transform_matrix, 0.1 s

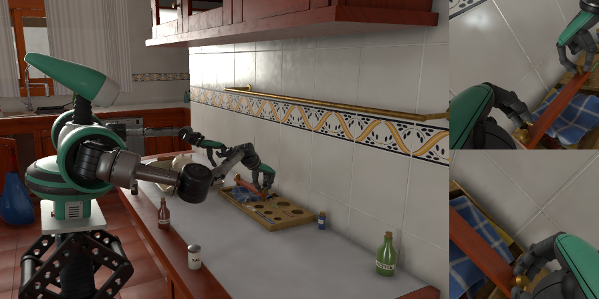R 689 -90 78, 8 4 -100, 97 24 9, 12, tips 17 36 122, 24 63 125, 6 64 124, -10 43 56, -22 41 51. L 619 134 135, 24 -32 -91, -79 48 -38, 39, tips 14 -20 125, 23 -73 126, 6 -74 126, -10 -40 66, -21 -39 59. Base. Camera -87 -1312 591, 43 87 -23, 90 -45 -1
right matrix: -0.241 0.967 0.082 0.689 0.970 0.239 0.036 -0.090 0.015 0.088 -0.996 0.078; gripper: 0.012; thumb: 0.017 0.036 0.122; index: 0.024 0.063 0.125; middle: 0.006 0.064 0.124; ring: -0.010 0.043 0.056; little: -0.022 0.041 0.051
left matrix: -0.558 -0.794 0.243 0.619 -0.818 0.476 -0.323 0.134 0.141 -0.379 -0.915 0.135; gripper: 0.039; thumb: 0.014 -0.020 0.125; index: 0.023 -0.073 0.126; middle: 0.006 -0.074 0.126; ring: -0.010 -0.040 0.066; little: -0.021 -0.039 0.059
base: 0.000 0.000 0.000

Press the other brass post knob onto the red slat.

right matrix: -0.241 0.967 0.079 0.688 0.970 0.239 0.035 -0.090 0.015 0.085 -0.996 0.080; gripper: 0.000; thumb: 0.020 0.065 0.108; index: 0.021 0.046 0.118; middle: 0.006 0.048 0.117; ring: -0.010 0.042 0.056; little: -0.021 0.041 0.052
left thumb: 0.015 -0.020 0.125; ring: -0.010 -0.040 0.065; little: -0.021 -0.040 0.059
